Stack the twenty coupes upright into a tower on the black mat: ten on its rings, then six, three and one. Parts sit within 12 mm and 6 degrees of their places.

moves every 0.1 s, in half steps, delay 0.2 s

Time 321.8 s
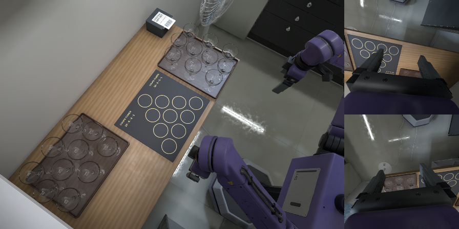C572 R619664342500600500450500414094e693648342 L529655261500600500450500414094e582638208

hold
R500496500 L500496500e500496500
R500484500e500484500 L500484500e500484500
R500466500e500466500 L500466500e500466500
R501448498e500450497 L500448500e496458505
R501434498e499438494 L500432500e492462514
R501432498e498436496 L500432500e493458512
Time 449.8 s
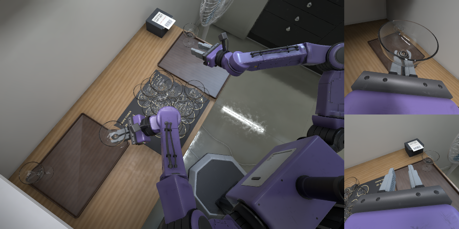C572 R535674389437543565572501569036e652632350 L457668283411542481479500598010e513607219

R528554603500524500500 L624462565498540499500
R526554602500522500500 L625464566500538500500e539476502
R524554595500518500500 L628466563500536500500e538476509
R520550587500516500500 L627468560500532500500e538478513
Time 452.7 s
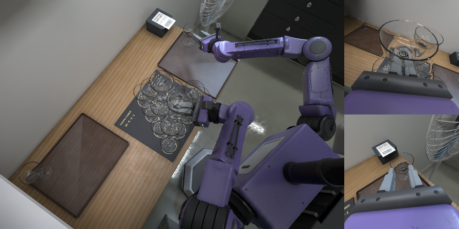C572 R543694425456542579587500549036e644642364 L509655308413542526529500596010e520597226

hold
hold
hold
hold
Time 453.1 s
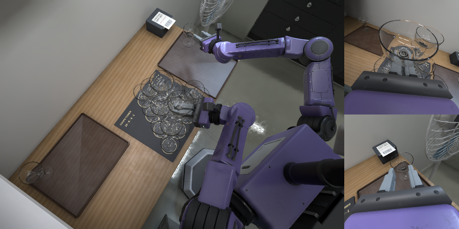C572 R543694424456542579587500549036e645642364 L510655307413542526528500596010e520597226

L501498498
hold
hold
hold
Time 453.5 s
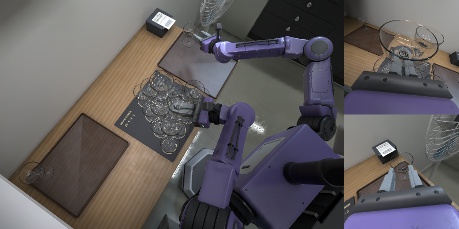C572 R543694424456542579587500549036e645642364 L509655307413542526528500596010e520597226

R499532502 L495512504e486508512
R496566505 L490524507e473516522
R486598522 L485534514e471520528
R474608541 L482538517
R466594559 L482536514
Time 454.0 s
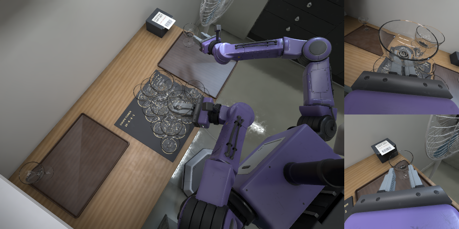C572 R544698425456542579587500549036e644644364 L509657307413542526528500596010e519598228

R462572567 L484532511
R464546565 L490524507
R468528553 L494516505
R476516539 L495510504
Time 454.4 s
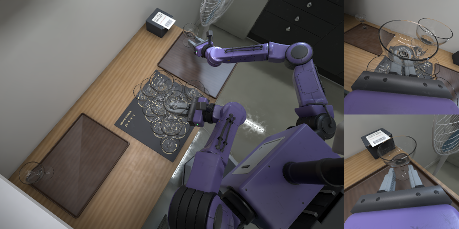C572 R539714433456543579587500549036e635654366 L506663310413542526528500596010e516600232

R484506525
R492502514
hold
hold
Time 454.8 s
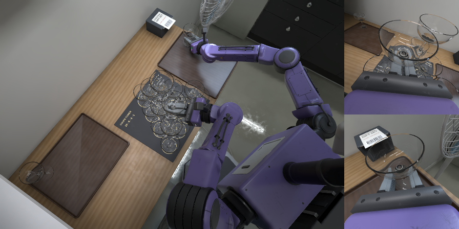C572 R534718441456543579587500549036e627660365 L505665311413542526528500596010e515601234

R500498500500500500464 L500500500500500500526
hold
hold
hold
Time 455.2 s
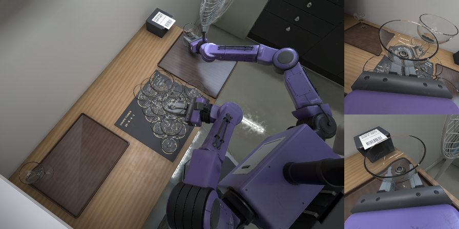C572 R534718442456542579587500549035e626660364 L505665311413542526528500596014e515601234

L503500500
R501492498 L511496496
R500484497 L523492492
R499470494 L542486487
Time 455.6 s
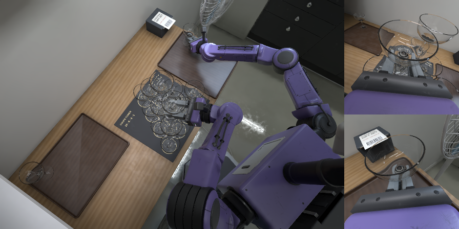C572 R534718442456542579587500549010e626660364 L505665311413542526528500596036e515601234

R500456490 L560476483500498500500
R498440483500498500500 L576456482500492500500
R496428475500494500500 L585436486500486497500e550480510
R494422468500492500500 L577408490500476497500e558478509
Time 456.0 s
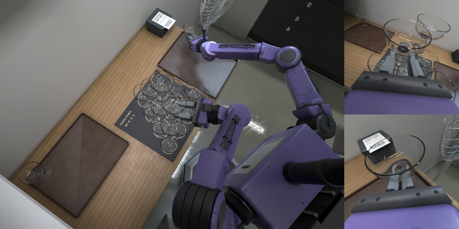C572 R533713441456542579587500549010e627657365 L512663309413542526528500596036e518600234

R492420464500490500500 L556390495498466496500e558480509
R488420459500488500500 L510388490499458494500e554480498
R488420453500486500500 L468400483499454494500e542484487
R488422449500486500500 L426428472501452496500
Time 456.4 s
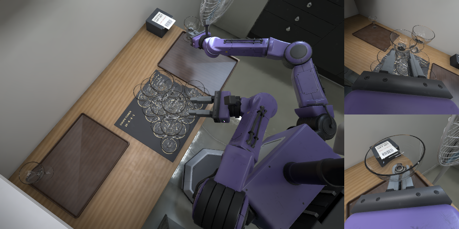C572 R532701436452542577585500553010e632650364 L524647307411543513514500599036e527596235

R489426444500486500500 L405458464501452496500
R489428442500484500500 L396484459500452497500
R488432439500484500500 L396498459501452498500
R488434436500482500500 L399508462501452498500
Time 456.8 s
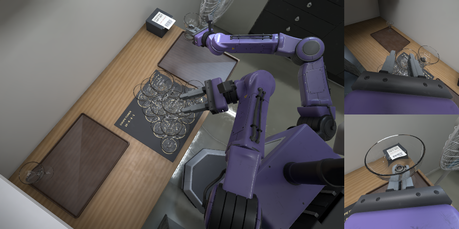C572 R531688427446542573580500559010e637642363 L512636303412546488487500599036e532594233

R489438432500482500500 L400514460501452498500
R490440427500480500500 L402520461501452498500
R489444424500480500500 L400524460501452498500e481512526
R489448422500480500500 L400528460501452498500e478516529
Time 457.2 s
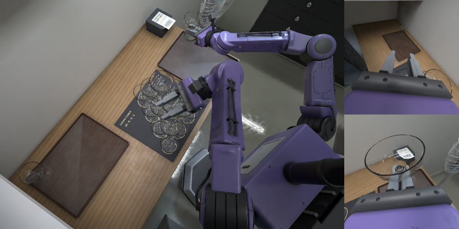C572 R529677416439542567574500567010e642636362 L495637297420548465460500592036e529595234

R488452419500478500500 L398530459501454498500
R491456416500478500500 L394536458500454500500
R492458414500476500500 L388540456500456500500
R492462411500474500500 L384546455500458500500
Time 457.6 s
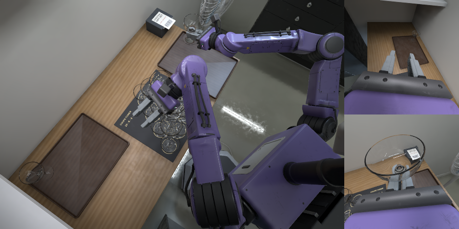C572 R527669403431542559565500576010e646632360 L478642290433549444436500577036e525598238

R490464410500472500500 L381548456500462500500
R491468408500472500500 L381552456499468502500
R494472408500470500500 L380552457499476502500
R494476408500470500500 L377554458499484502500
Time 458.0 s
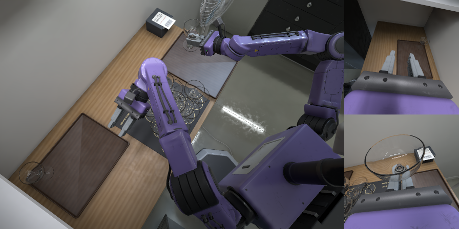C572 R525662389423542549554500584010e650629358 L459649283449550430419501559036e516604244

R494480408500470500500 L377556458
R494482408500470500500 L376560459498502503500
R496486409500468500500 L376562459498512503500
R497488410500468500500 L374564461496520505500
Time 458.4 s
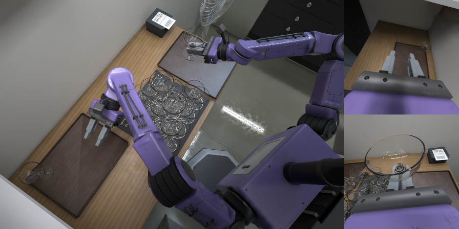C572 R524658373416542535539500592010e653627357 L439658276456549425414501551036e505613247

R499488412498468499500 L374564461498528503500
R500490410500468500500 L375566464498534503500
R500492410500470500500 L375568464498540503500
R500494407500470500500 L378572466496546505500
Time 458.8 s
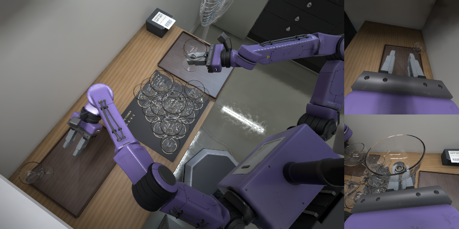C572 R524656358412542520522500598010e655626356 L418669270448546429420501559036e495623243

R500494407500470500500 L381574468498548506500
R501494408500470500500 L392576471499548504500
R502494417500474500500 L405572474500544503500
R500494430500480500500 L430566477500538503500
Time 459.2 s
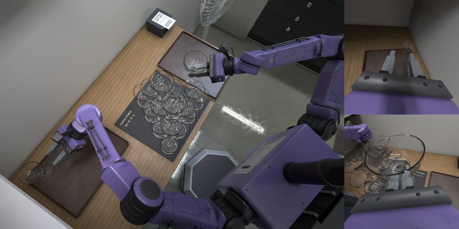C572 R523655343410542504504500600010e656625356 L397680264431544442436500577036e487631235

R498498446498484499500 L452558484500530503500
R495500466 L473542490500522503500
R496502482499494502500 L486528495
R496502495 L496514499
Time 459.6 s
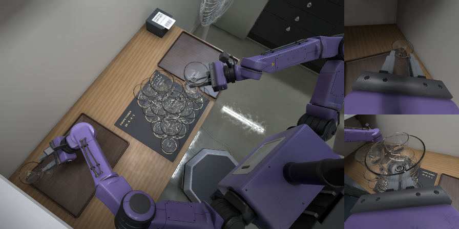C572 R523655332410543494493500600010e654624355 L385691260421542456452500588036e482638226

hold
L502502501500502500500
L500500500
hold
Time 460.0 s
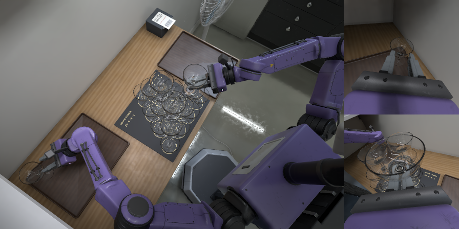C572 R522655330410542492491500600010e653625356 L384694260419542460455500590036e481640224

hold
R494512498 L498532499
R488524496 L495566496
R482534494 L477598488
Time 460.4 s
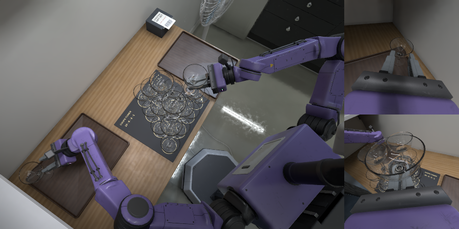C572 R522655330410542492491500600010e653625356 L384694260419542460456500590036e481640223

R478538493 L456606479
R478536493 L438594469
R480532493 L430572463
R488524493 L434546465
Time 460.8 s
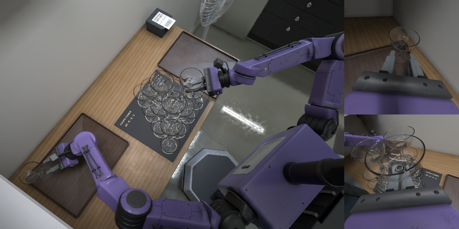C572 R519661330410542492491500600010e650625356 L380709257419542460456500590036e479647227

R492516497 L443530470
L458516479
R498504499 L474508485
L485502494
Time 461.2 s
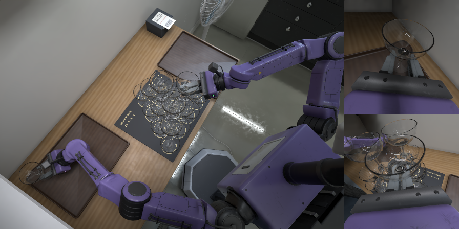C572 R517665329410542492491500600010e646627358 L369718252419542460455500590036e479660232

hold
L498498499
R500500500500498500526 L500498500500500500464
hold
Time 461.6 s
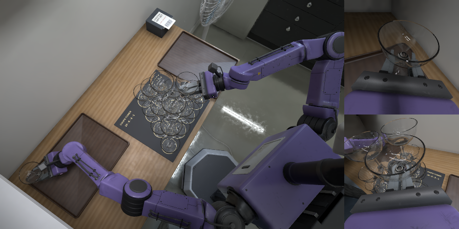C572 R517665329410542492491500600010e645628358 L366718251419542460456500590036e479665233

hold
hold
R502500501
R506498502 L504490501
R512496501 L509480504
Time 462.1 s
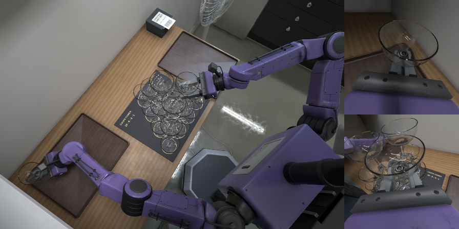C572 R517665329410542491490500600036e645628358 L366718251419542460456500590010e479665233

R522492501 L520462513
R533488502 L535444524500498500500
R548484506 L554426535500492500500
R558482506 L568414543500488500500
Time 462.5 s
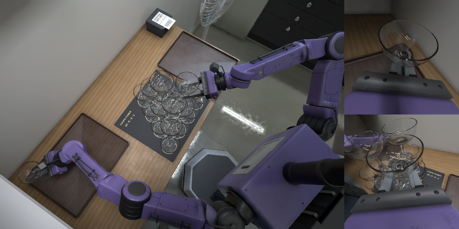C572 R519665329410542491490500600036e647628358 L368715252419542460456500590010e479661232

R564476508500504500500 L578408549500484500500
R563474512501506498500 L585406554500482500500
R557478528501510498500 L588406556498482499500
R548486543500514500500 L591406558498482499500
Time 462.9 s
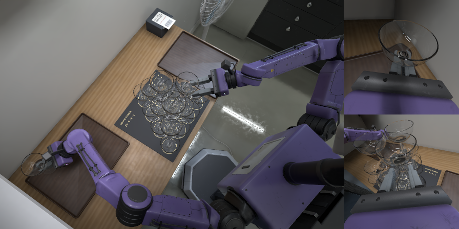C572 R528661330409542492491500600036e657627357 L379701259421542455451500587010e479649230

R538496559498518499500 L593408560498486499500
R531502568498520499500 L593408562500488500500
R526508569500522500500 L593410562
R523512570500524500500 L593412562
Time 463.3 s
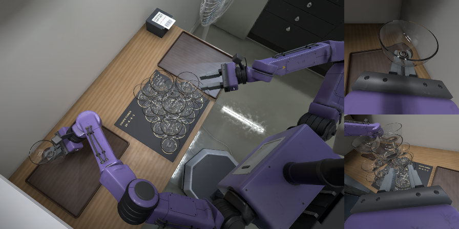C572 R536659337409542500500500600036e667629355 L394686268425542449443500582010e484637234

R521514566500524500500 L593414562500502500500
R519516564500526500500 L595416564500506500500
R519518562500526500500 L596416565500512500500e550434513
R517520560500526500500 L599418564498516499500
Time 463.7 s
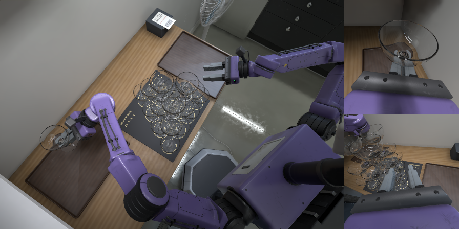C572 R540661349410542511513501599036e672633355 L409672279426542448442500582010e490627237

R516520559501526498500 L602420564498522499500
R514520558501524498500 L605424564500526500500
R512524557500524500500 L606428565500530500500
R512526554500524500500 L608430563500534500500
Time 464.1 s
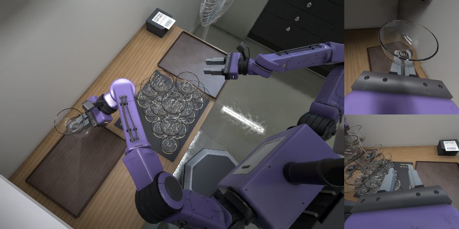C572 R543664359413542524527500596036e674635355 L426658289421542455451500587010e498616238

R512530554500526500500 L612434561500538500500
R509530554502526501500 L616438559500542500500
R508534553502526501500 L620444557500546500500
R506536552500524500500 L621448556501546498500
